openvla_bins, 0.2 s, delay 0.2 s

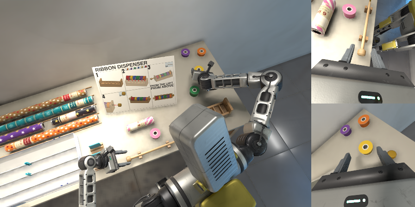R 263 -192 1279, 3 -42 91, 99 14 3, 78. L -147 271 1078, 71 7 70, 35 83 -43, 50. Base. Camera 1145, -4 -44 -90

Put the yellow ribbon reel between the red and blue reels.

129 126 133 129 133 126 180 128 128 128 128 128 128 115 128 128 128
